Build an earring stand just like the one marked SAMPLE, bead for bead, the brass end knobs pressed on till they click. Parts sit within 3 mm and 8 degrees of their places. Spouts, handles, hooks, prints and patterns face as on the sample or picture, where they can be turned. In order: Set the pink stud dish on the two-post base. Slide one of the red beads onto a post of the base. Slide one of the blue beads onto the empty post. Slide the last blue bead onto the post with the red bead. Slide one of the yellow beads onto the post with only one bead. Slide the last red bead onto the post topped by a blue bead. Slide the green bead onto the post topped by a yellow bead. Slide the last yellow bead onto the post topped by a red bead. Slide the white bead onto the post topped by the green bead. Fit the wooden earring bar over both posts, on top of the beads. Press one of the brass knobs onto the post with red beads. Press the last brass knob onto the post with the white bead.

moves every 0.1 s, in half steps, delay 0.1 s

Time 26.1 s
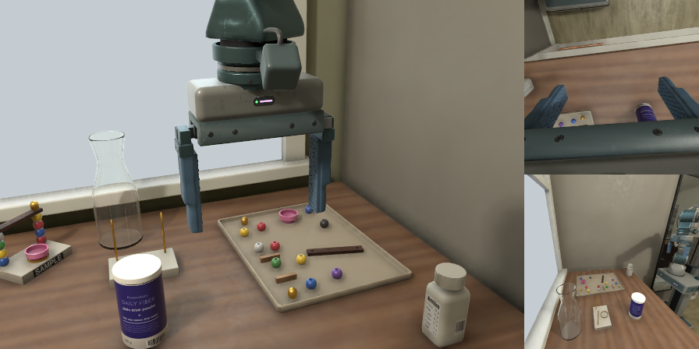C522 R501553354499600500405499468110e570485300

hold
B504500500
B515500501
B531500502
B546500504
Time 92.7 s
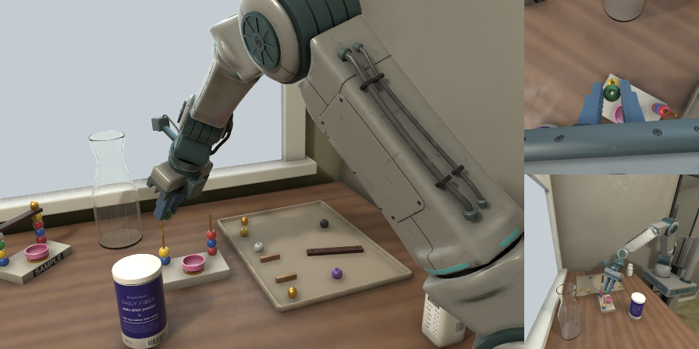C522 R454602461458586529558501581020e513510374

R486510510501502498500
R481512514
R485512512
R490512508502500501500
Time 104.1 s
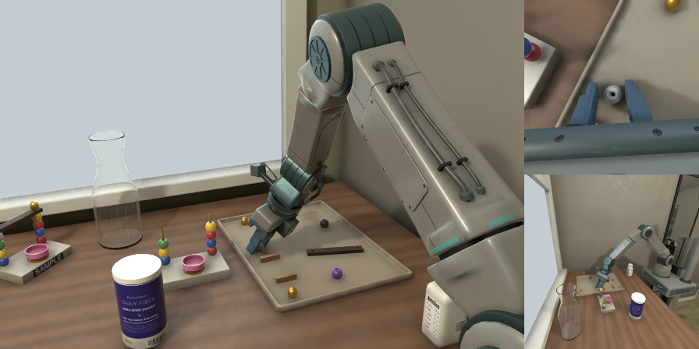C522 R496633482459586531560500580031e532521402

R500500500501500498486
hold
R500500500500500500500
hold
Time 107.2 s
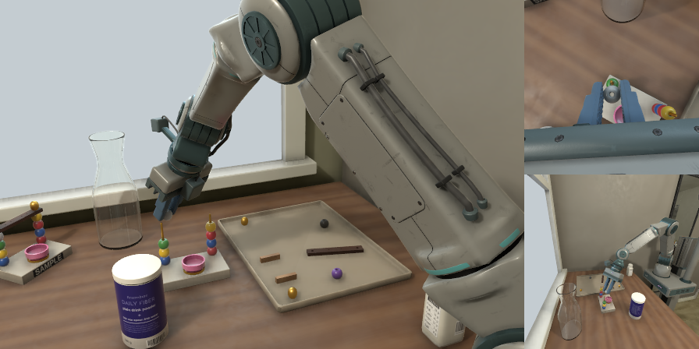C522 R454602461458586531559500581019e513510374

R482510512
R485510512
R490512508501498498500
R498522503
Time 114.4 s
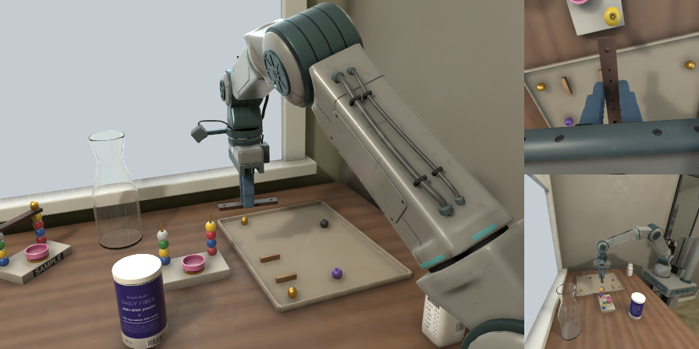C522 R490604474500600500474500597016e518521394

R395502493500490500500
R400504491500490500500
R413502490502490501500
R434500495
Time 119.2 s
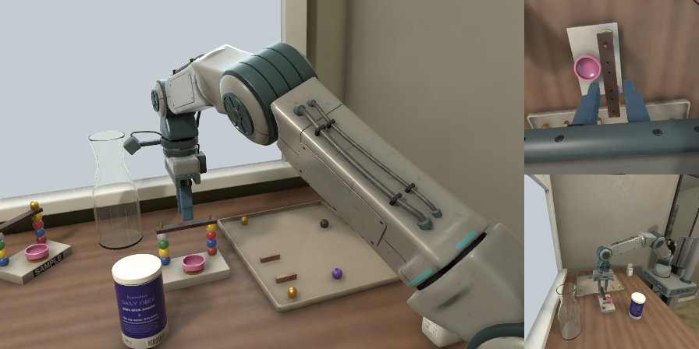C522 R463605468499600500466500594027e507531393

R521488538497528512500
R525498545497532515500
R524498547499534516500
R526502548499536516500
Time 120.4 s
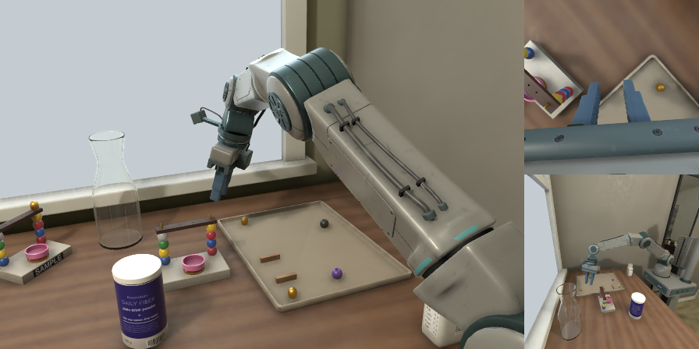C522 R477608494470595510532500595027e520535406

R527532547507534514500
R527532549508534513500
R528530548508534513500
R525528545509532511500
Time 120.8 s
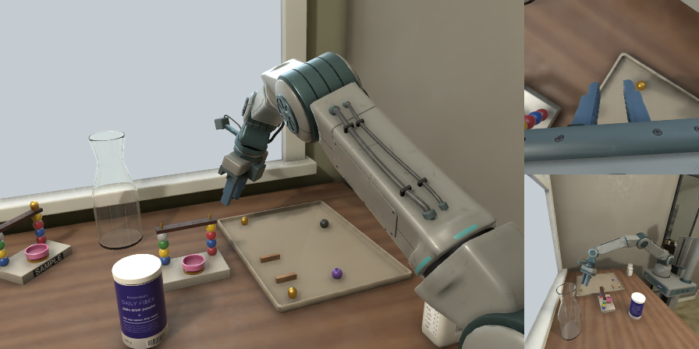C522 R483615504465591523555500584027e522537409

R524526540509530511500
R518520531509524508500
R512512522507516504500
R507506512
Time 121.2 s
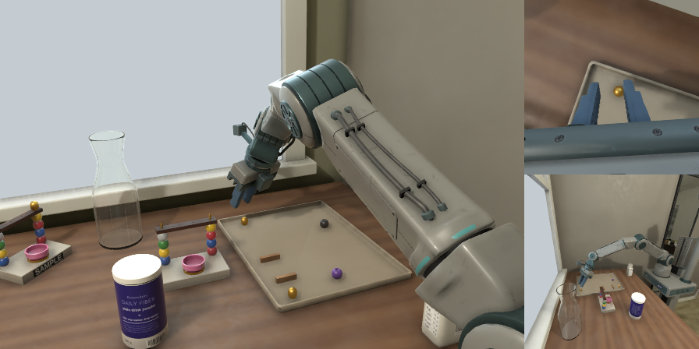C522 R487620513464586535571501570027e524539411

hold
hold
hold
R499514497
R499528497
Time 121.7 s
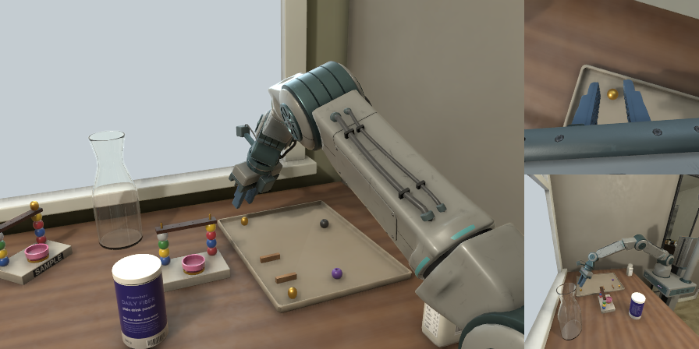C522 R488621514465586538573500568027e524540411

R500542500
R500544500
R500538500
R501528498
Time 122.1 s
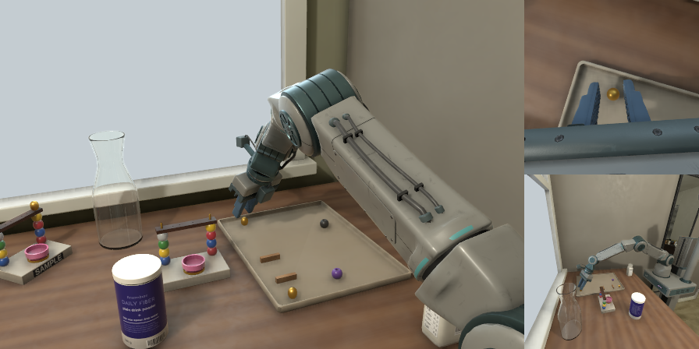C522 R488628514465586537573500568027e523543413

R500516500
hold
hold
hold
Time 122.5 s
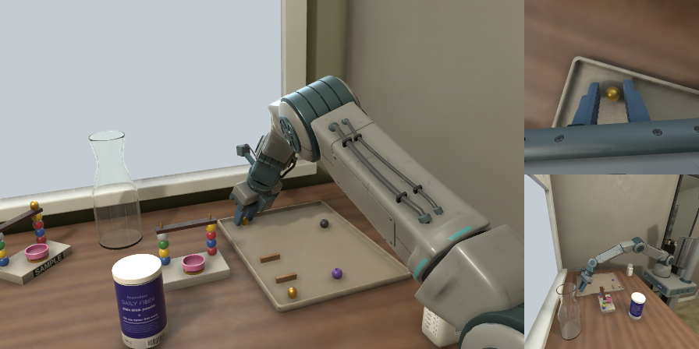C522 R488632514465586537573500568027e523545414

R500500500500502500481
hold
hold
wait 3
R500490500
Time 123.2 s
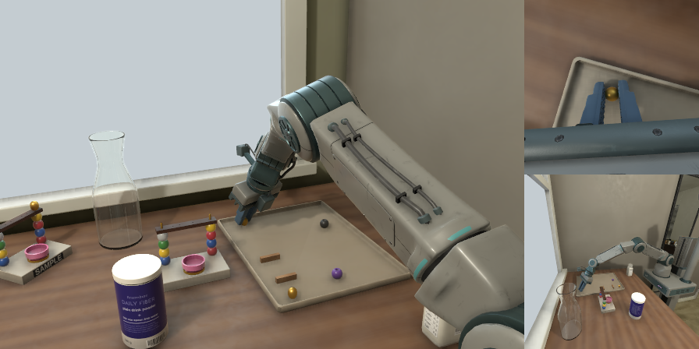C522 R488632514465586538574500568015e523545414

R500472500
R500448500
R501428498
R500416493500498500500
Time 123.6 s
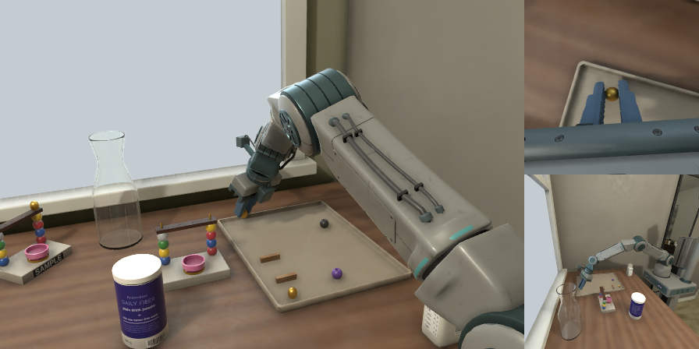C522 R488625514465586538574500568015e523542413

R494412479
R487422458500494500500
R482440433500492500500e490430446
R479458416500490500500
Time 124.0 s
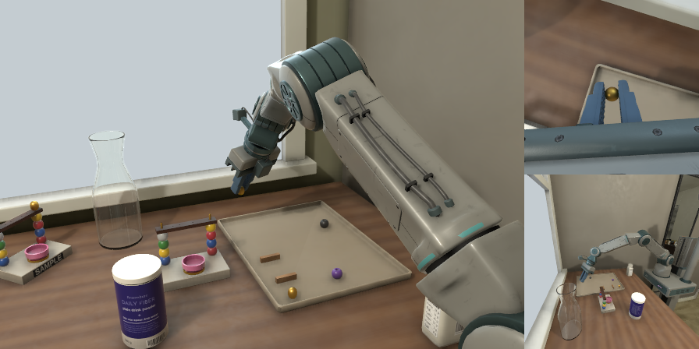C522 R486609508464586537572500570015e524532406

R476470405500488500500
R474478401499488502500
R474482399497488501500
R473486403498488499500
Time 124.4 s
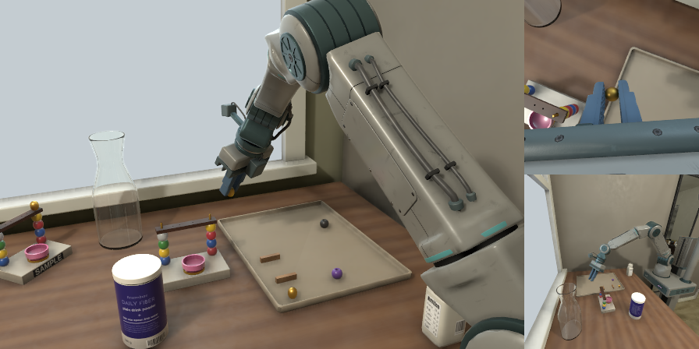C522 R481603489461585535566500575015e523517393

R476492410500488500500
R482498426500490500500
R488502446
R491502470498496499500
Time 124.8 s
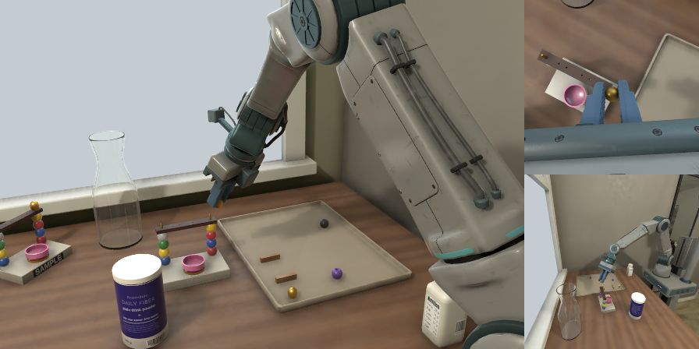C522 R477602472458585532560500580015e525507383

R494502487
hold
hold
hold
R493504507
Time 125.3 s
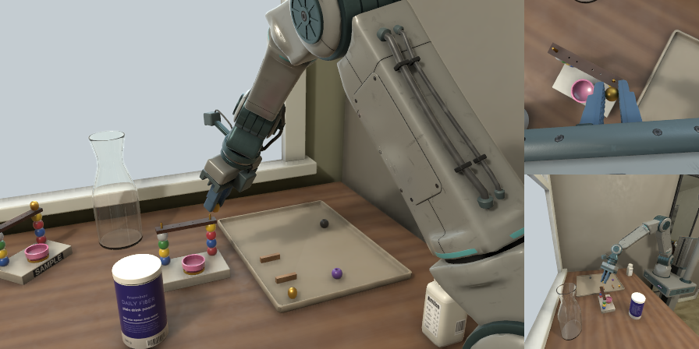C522 R476602469458586530559500581015e525506381

R487508513
R483510518
R486508514
R492510509
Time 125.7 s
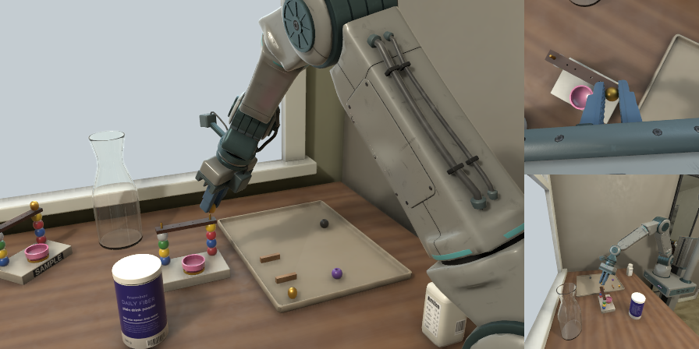C522 R474604472458586530559500581015e524508382

R498516503
R500518500
R500518500
R500512500
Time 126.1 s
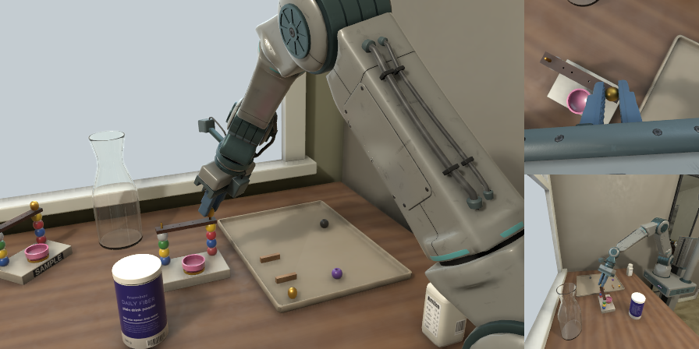C522 R473607473458586530559500581015e523510384

hold
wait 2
R500508500
R500514500
R500520500
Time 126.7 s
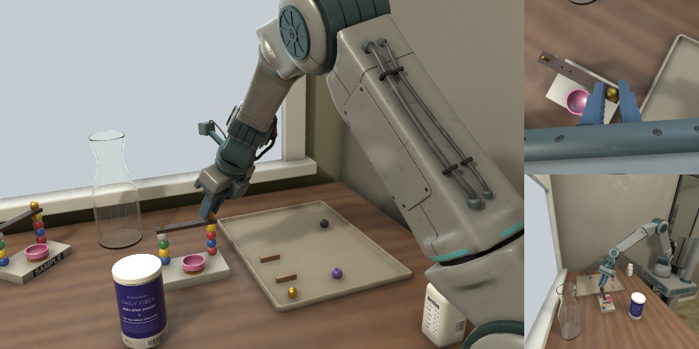C522 R473608473458585531559500581015e523511385

R500524500
R500526500
hold
hold
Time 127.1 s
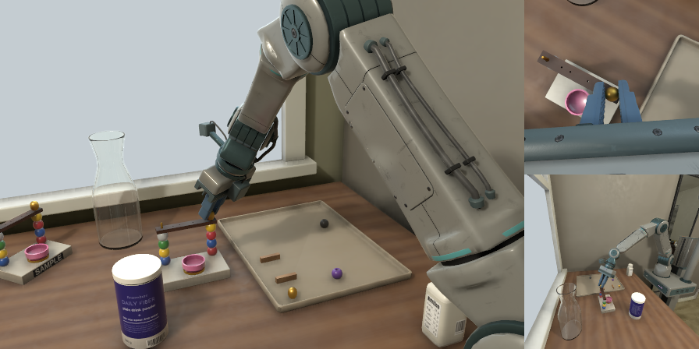C522 R473608473457585532559500581015e523511385

R500520500497500498511
R500512500
R499500502
R500488500
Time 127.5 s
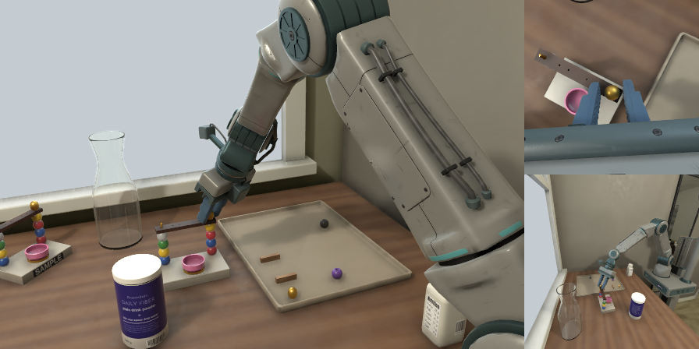C522 R473609473458586530559500581026e523511386

hold
R500492500
R500480500
R504464498
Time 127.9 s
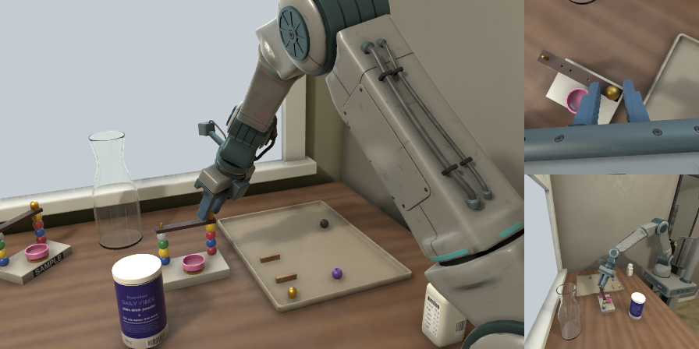C522 R473607473458586530559500581026e523511385

R512456489500498500500
R526460479
R541476467500496500500
R554498454500492500500
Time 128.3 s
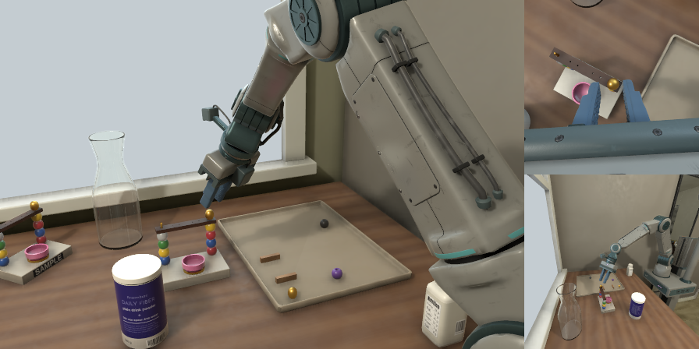C522 R475600471458586530559500581026e525506381

R564522447498492499500
R572538442498492499500
R573548440498492499500
R573550440498490499500
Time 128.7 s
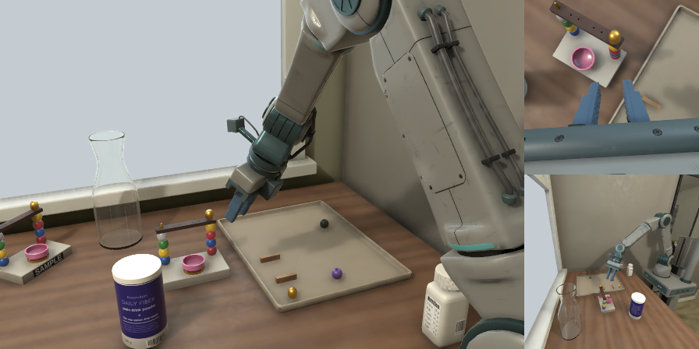C522 R490604459457586527554500584026e534500377

R570550441498490499500
R570550441498492499500
R565546445498492499500
R558540452498492499500e523496505
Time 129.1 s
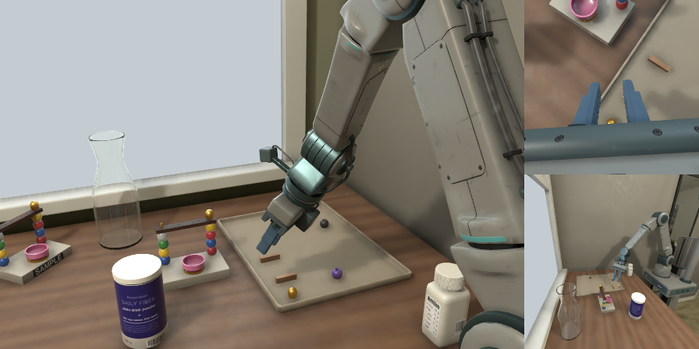C522 R504614447456586525549500587026e544497377

R543530464
R529522474500496500500
R516512487
hold
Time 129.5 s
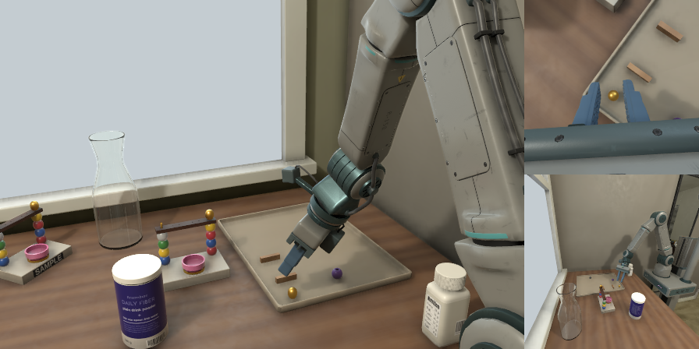C522 R512620441455586523546500589026e548497379

hold
hold
R500514500
R500530500
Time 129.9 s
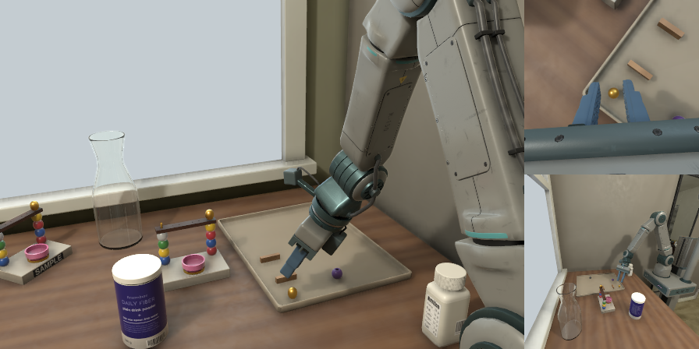C522 R513620440455586523545500589026e548497379

R500544500
R499546502
R500542500502500501500
R500532500
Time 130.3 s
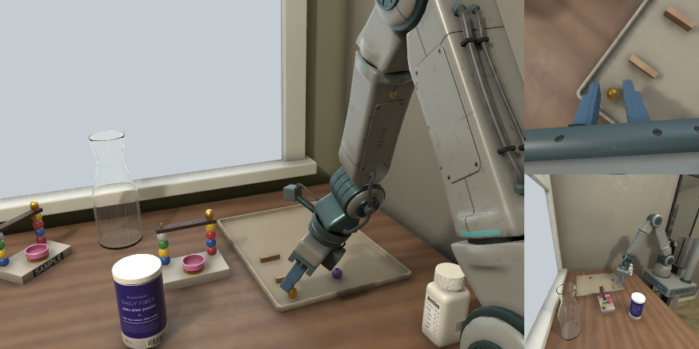C522 R512629441455586523545500589026e547501385

R500518500
R500506500
hold
hold
R500500500500500500482
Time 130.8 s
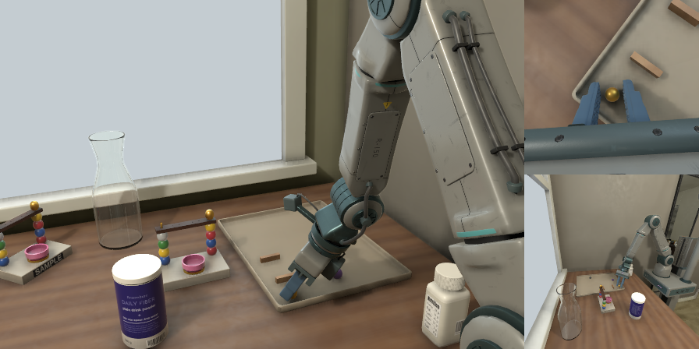C522 R512632441454586523545500589026e547503389

hold
hold
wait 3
R500488500
R500468500
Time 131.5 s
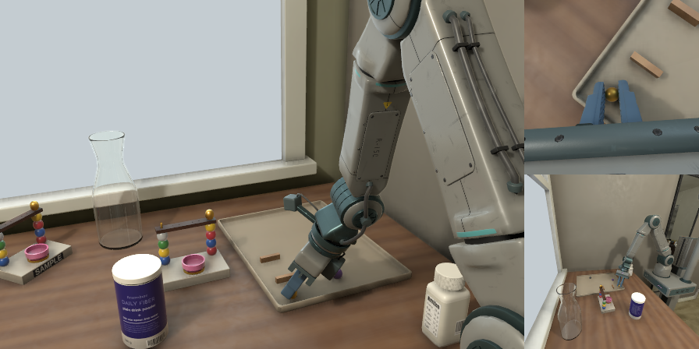C522 R512632441454586523545500589016e547503389

R491444503
R478426507500502500500
R455422518500504500500
R429432527500506500500
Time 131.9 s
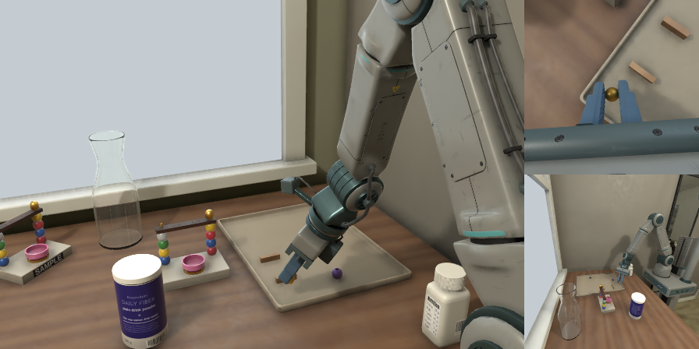C522 R510622441454586523546500589016e548498381

R409448533500508500500
R399460536500508500500
R398462538502508501500
R395464539502508501500
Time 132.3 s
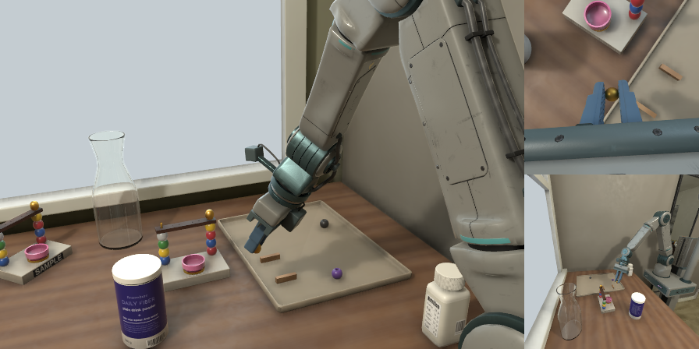C522 R494611447456586525550500587016e541497375

R395464539500510500500
R395464539500510500500
R399468536502508501500
R405478535501508503500
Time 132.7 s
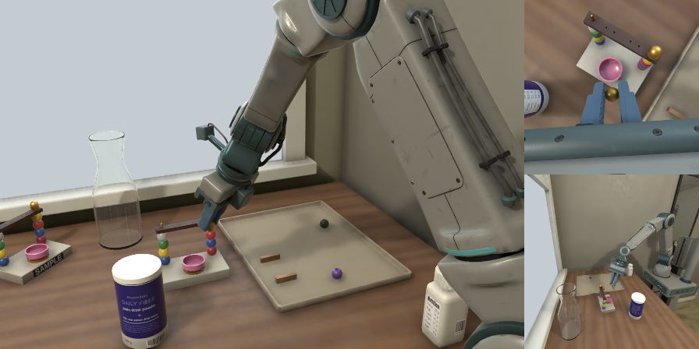C522 R472603455458586528555500584016e527501374

R419492528501508503500
R440504522
R465508513
R487506506500502500500
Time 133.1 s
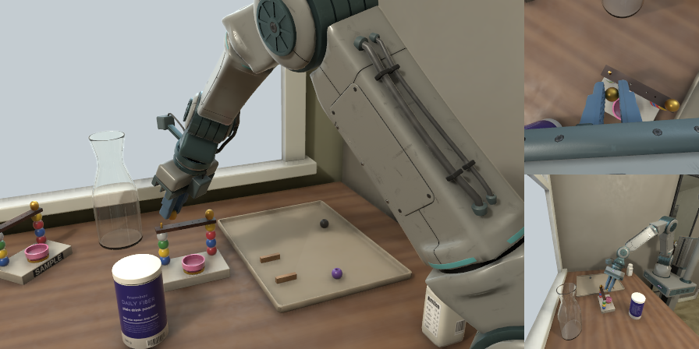C522 R455601460458586530558500581016e516508375

hold
hold
hold
R493504507
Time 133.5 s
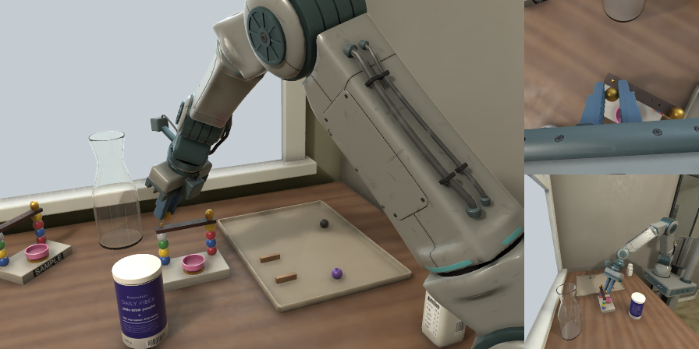C522 R454602461458586530559500581016e514510375

R485508512
R481510514
R485510512503500499500
R492512509
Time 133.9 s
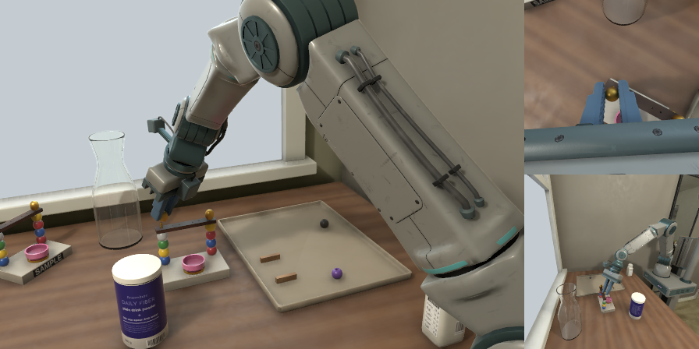C522 R451603463459586530559500581016e513512377

R496516502
R500518500
R501516498
R502510501
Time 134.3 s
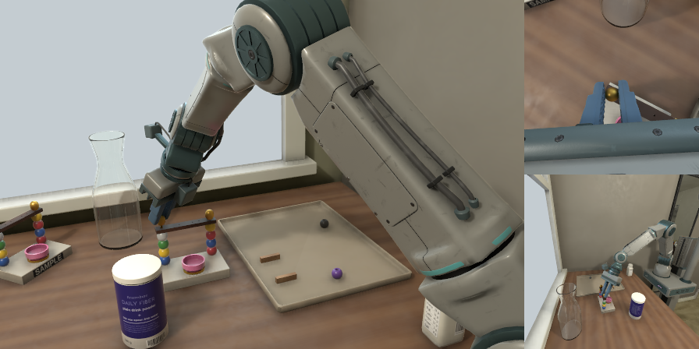C522 R450606464459586531559499581016e511514378

R502504501
hold
R500502500
hold
R500510500
R500516500
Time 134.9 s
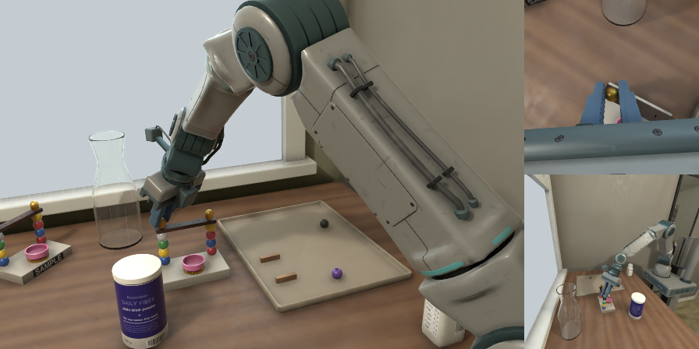C522 R450607464459586531559499581016e511514378

R500522500
R500528500
hold
hold
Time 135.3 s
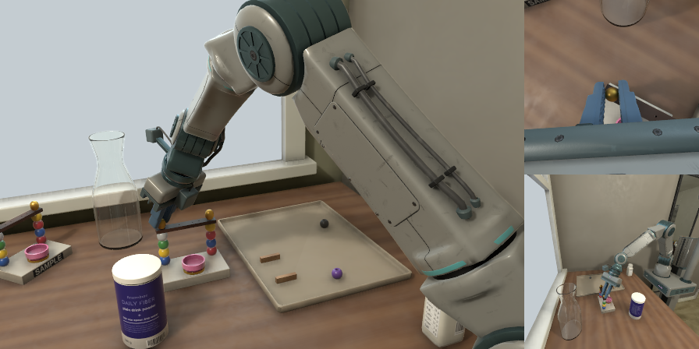C522 R450608464458585532559499581016e511514379

R500520500497500498511
R500514500
R500506500
R500502500
R500500500
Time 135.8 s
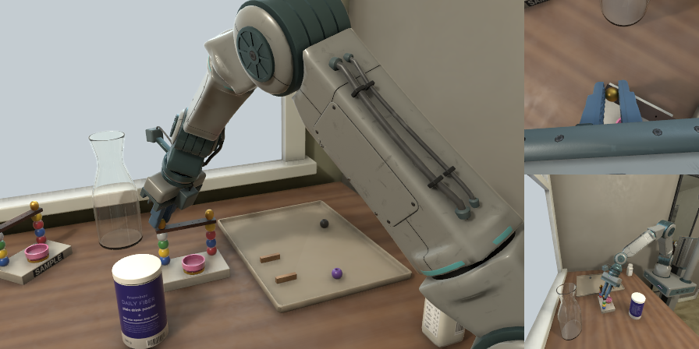C522 R450608464458585531559500581015e511514379

R500496500
R500476500
R504456501500500500540
R519436496500500500540
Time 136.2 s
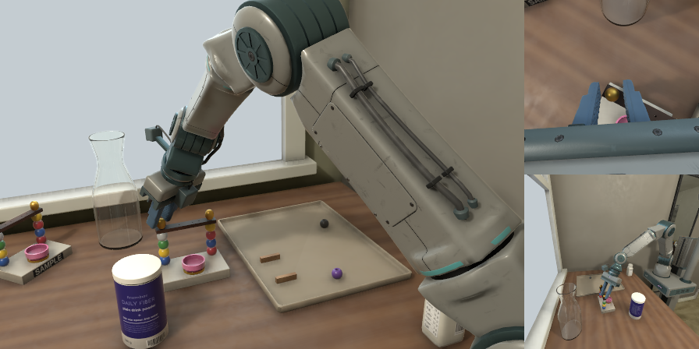C522 R450606464458586531559500581027e511514378

R540428490498500499523
R567428482
R586436475
R590442476498500499500
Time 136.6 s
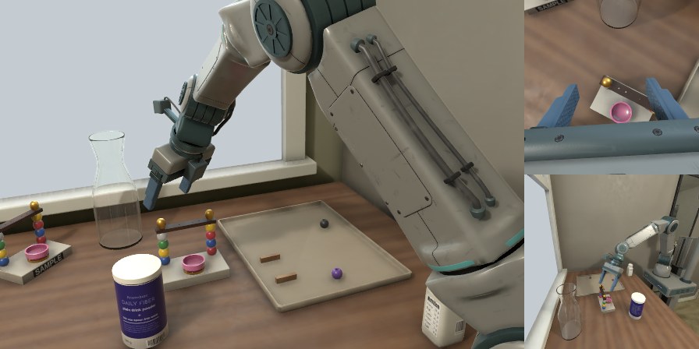C522 R455594463459586530559500581080e518506373

R584446479
R564458483
R545472487498498499500
R522486493
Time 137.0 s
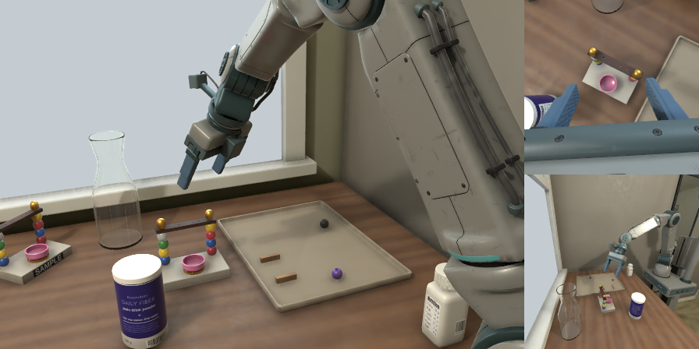C522 R474582458459586530559500581080e530497366

hold
hold
hold
hold
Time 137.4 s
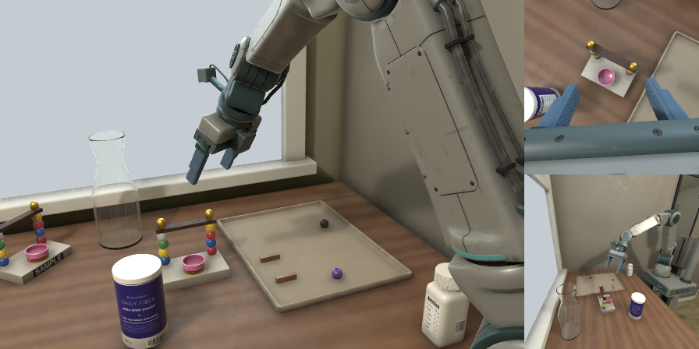C522 R477580457459586529558501581080e532496365

hold
hold
hold
hold
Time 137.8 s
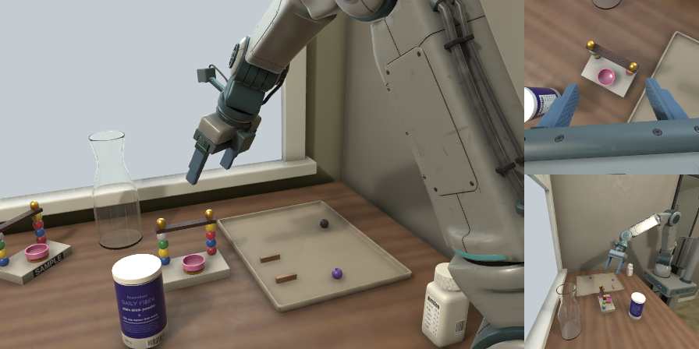C522 R477580457459587529558500581080e532496365

hold
hold
hold
hold
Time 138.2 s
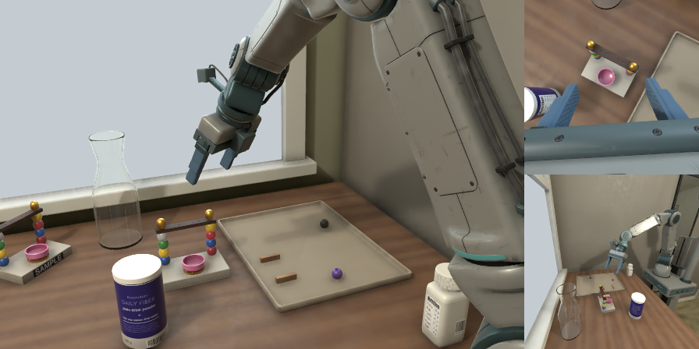C522 R477580457459587529558500581080e532496365

done
